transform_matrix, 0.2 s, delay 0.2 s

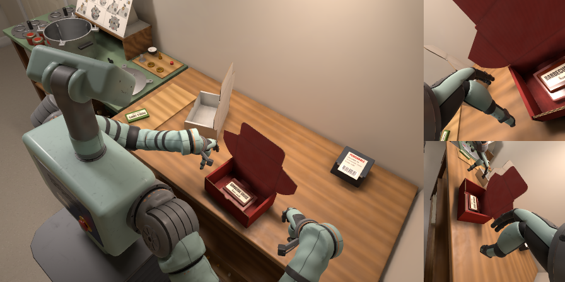R 298 -418 192, 6 6 -100, 72 69 9, 43, tips 12 11 104, 18 67 106, 3 67 105. L 384 -48 123, 2 -1 -100, -99 -15 -2, 81, tips 12 10 104, 18 -88 104, 4 -89 105. Base. Camera -163 -492 1005, 52 42 -75, 65 -76 4
right matrix: -0.689 0.722 0.063 0.298 0.724 0.687 0.059 -0.418 0.000 0.086 -0.996 0.192; gripper: 0.043; thumb: 0.012 0.011 0.104; index: 0.018 0.067 0.106; middle: 0.003 0.067 0.105
left matrix: 0.150 -0.988 0.022 0.384 -0.989 -0.151 -0.010 -0.048 0.013 -0.020 -1.000 0.123; gripper: 0.081; thumb: 0.012 0.010 0.104; index: 0.018 -0.088 0.104; middle: 0.004 -0.089 0.105
base: 0.000 0.000 0.000

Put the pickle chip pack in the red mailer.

right matrix: -0.689 0.722 0.063 0.297 0.724 0.687 0.058 -0.419 -0.001 0.086 -0.996 0.192; gripper: 0.044
left matrix: 0.378 -0.926 0.018 0.371 -0.926 -0.378 0.006 0.051 0.001 -0.019 -1.000 0.123; thumb: 0.013 0.010 0.104
